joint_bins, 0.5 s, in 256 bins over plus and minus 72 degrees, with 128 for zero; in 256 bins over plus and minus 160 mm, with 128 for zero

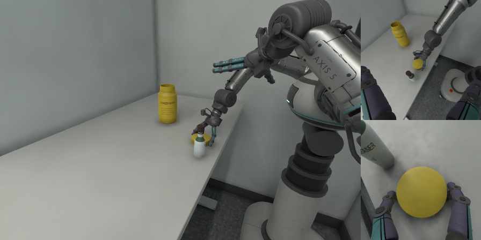R joints 115 -22 35 73 -28 -12 83, 379 147 15, 29 50 -82, 87 -50 0, 79, tips 0 -45 97, 8 45 98, -8 44 98. L joints 142 95 82 120 -53 -78 59, 261 247 264, 49 -63 -60, -86 -46 -22, 83, tips 0 73 79, 8 -72 81, -8 -72 81. Torso joints 188. Camera 206 709 336, 39 -83 -39, -90 -43 2

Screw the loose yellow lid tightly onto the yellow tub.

126 128 128 125 128 127 127 193 128 141 129 128 117 129 128 117 129 128 128 128 128 128 128 128 255 128 128 128 128 128 128 128 128 128 128
